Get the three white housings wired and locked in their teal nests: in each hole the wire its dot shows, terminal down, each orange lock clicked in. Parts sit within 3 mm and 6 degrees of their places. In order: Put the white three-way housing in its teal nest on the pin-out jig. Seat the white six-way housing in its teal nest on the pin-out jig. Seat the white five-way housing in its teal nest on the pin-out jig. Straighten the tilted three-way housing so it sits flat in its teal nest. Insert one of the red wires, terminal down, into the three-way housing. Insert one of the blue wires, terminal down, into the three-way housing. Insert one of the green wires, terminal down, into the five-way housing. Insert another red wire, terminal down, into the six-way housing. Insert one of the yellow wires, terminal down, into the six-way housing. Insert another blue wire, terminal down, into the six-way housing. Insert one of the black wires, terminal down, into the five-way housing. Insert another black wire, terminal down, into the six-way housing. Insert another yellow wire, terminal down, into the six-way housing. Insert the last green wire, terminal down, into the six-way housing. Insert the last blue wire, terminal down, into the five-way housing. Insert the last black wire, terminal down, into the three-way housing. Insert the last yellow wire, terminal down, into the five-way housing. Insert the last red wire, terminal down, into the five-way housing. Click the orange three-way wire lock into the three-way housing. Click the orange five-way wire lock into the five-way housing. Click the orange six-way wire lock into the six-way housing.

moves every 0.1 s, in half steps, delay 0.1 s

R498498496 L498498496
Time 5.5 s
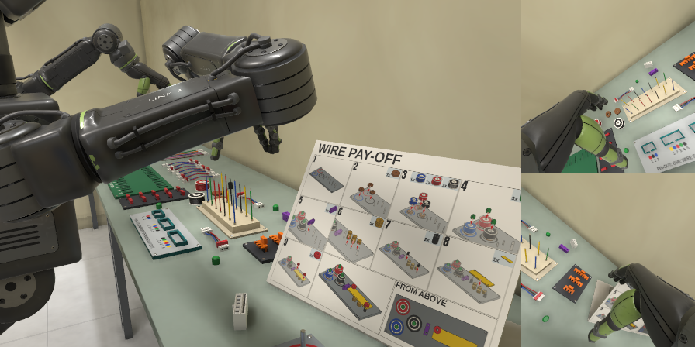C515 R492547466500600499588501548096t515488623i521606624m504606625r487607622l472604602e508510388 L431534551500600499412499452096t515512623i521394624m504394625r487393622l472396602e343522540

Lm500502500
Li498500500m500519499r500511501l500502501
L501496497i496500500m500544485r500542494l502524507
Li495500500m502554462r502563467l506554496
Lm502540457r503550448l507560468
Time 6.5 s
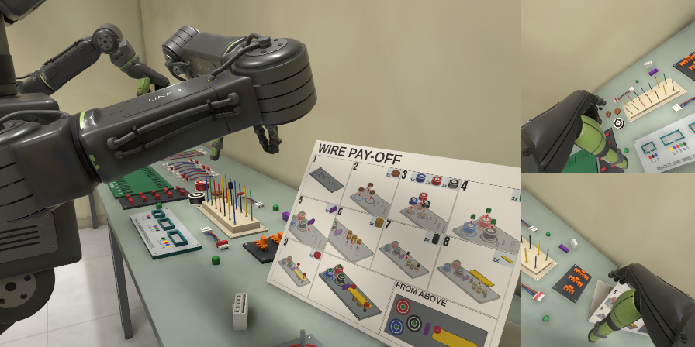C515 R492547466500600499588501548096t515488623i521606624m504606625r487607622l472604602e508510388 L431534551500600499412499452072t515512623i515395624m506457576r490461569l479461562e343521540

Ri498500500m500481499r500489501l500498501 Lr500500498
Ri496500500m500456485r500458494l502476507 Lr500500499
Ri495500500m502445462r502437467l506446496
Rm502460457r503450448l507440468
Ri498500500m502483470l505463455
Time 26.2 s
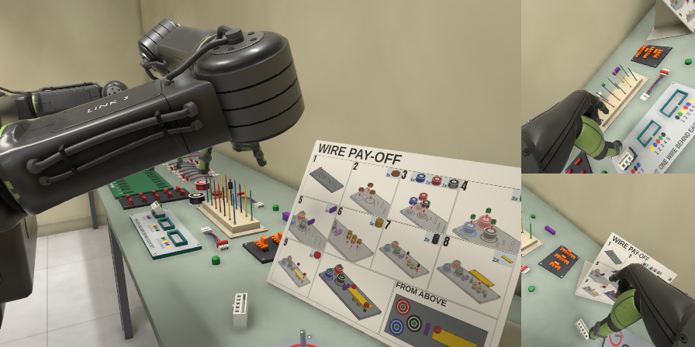C515 R490546437500600499591501542065t515491624i515599626m506543574r490540566l478539560e501509358 L438568535500600500403500476037t515489624i514418625m506457574r490460566l479461560e339525517

L547496446501458497500
L540496456499476498500
L528496469
L513498484500498500500
L501498493
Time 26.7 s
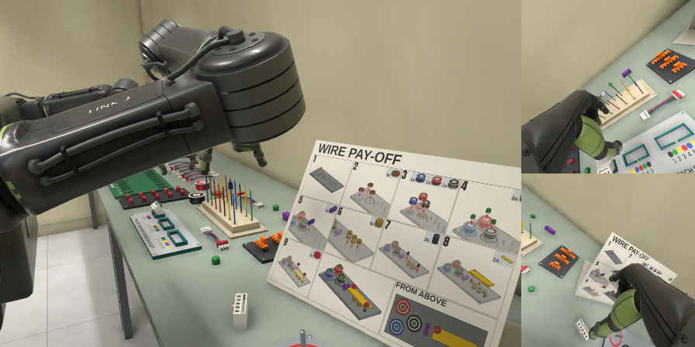C515 R490546437499600499591501542065t515491624i515599626m506543574r490540566l478539560e501509358 L447568525501600501410502457037t515489624i514418625m506457574r490460566l479461560e348530521

hold
hold
hold
B504494500
B510483500
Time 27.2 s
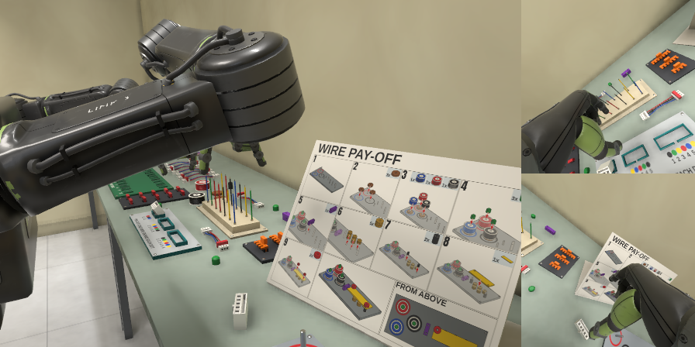C515 R490546437500600499591501542065t515491624i515599626m506543574r490540566l478539560e502509357 L447568525502600500410502457037t515489624i514418625m506457574r490460566l479461560e349530521

B517471500
B522462499
B527455499
B530450499
B531447500
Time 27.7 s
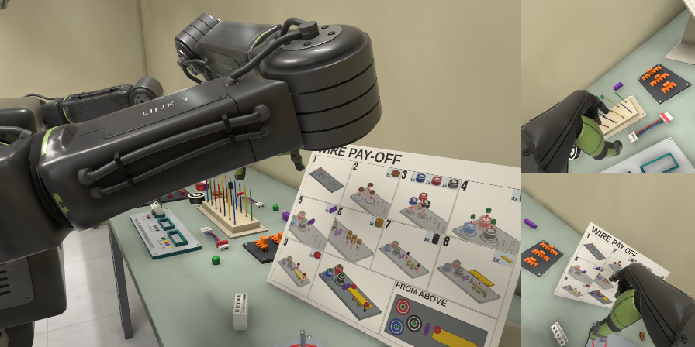C515 R512546421500600499591501542065t515491624i515599626m506543574r490540566l478539560e523509342 L469567510502600501410502457037t515489624i514418625m506457574r490460566l479461560e370530507

B530449500
B528452499
B524459499
B519468499
B513478500
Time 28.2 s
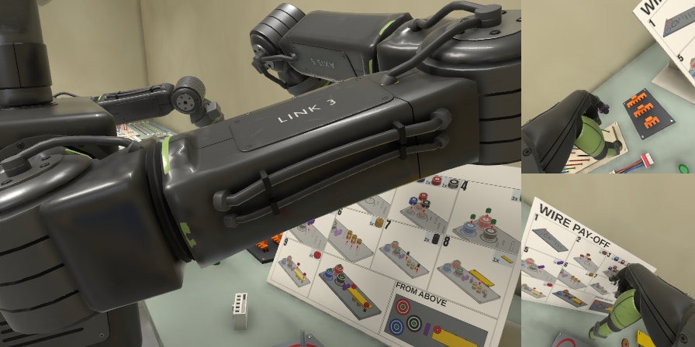C515 R536546405499600499591501542065t515491624i515599626m506543574r490540566l478539560e546509327 L493568494501600501410501457037t515489624i514418625m506457574r490460566l479461560e393529491

B506490500
hold
hold
hold
hold
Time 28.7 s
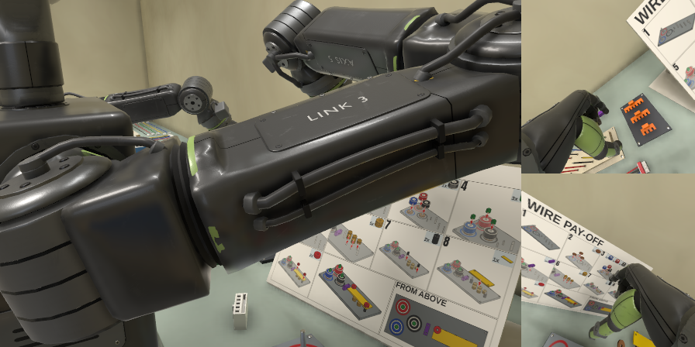C515 R537546405500600499591501542065t515491624i515599626m506543574r490540566l478539560e548509326 L494568493502600500410502457037t515489624i514418625m506457574r490460566l479461560e395529489

hold
hold
hold
hold
hold
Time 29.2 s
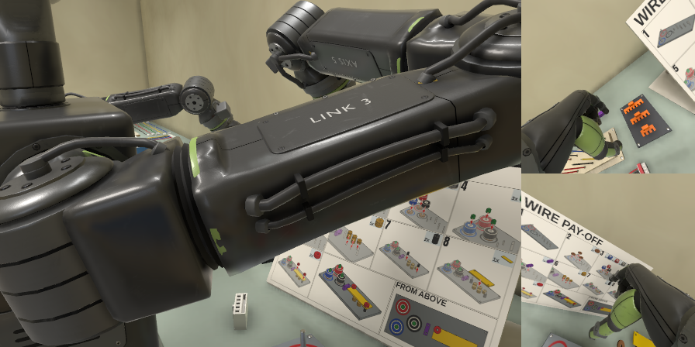C515 R538546404499600499591501542065t515491624i515599626m506543574r490540566l478539560e548509325 L495568493501600501410502457037t515489624i514418625m506457574r490460566l479461560e396530489

R525498477 Lt500497500i500503500
R554498452 Lt500488500i500512500
R578498432500504500500 Lt500488500i500512500
R591498422500508500500 Lt500489500i501512500
R595498420502512499500 Lt500491500i501511500
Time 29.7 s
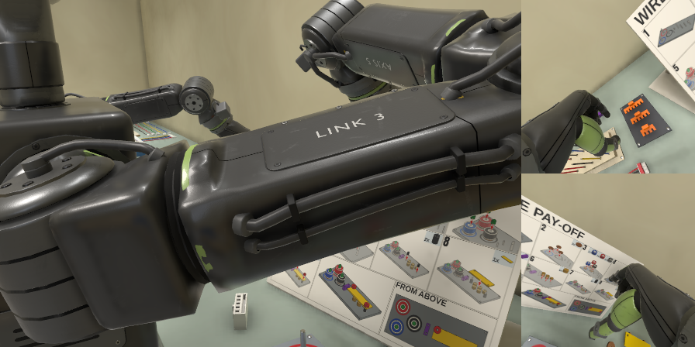C515 R554546391499600499592501539065t515491624i515599626m506543574r490540566l478539560e549513309 L495568493501600501410502457019t515477624i515430625m506457574r490460566l479461560e396530489

R593498421502516499500 Lt500491500i500505500
R581500433500516500500 Lt500498500i500505500
R571504441499514498500 Lt500497500
R564508444499512498500 Li500503499
R562510445500512500500 Lt501491497i501509497m500500498r500500498l500500498
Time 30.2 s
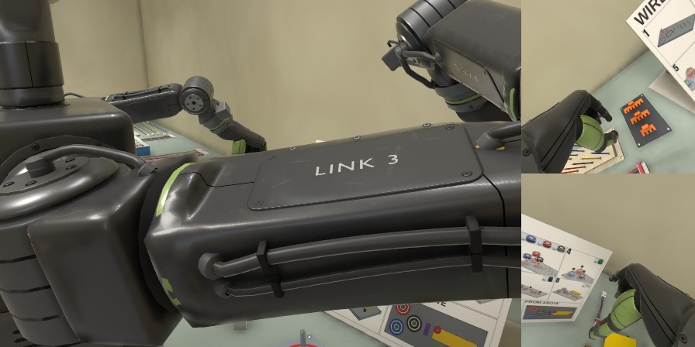C515 R575548373499600499596501527065t515491624i515599626m506543574r490540566l478539560e547518292 L495568493501600501410502457008t515470624i515438625m506457574r490460566l479461560e396530489

R562514447500514500500 Lt500497499i500503499m500499500r500500499l500499500
R561518447501514497500 Lt501492498i502509498m500500498r500499498l500499499
R561524447501512497500 Lt501487496i502513496m500500497r500500497l500500497
R559528448500512500500 Lt501485494i502515494r500500497l501500497
R559532448500514500500 Lt499508503i498490503m500500502r500500502l500500502
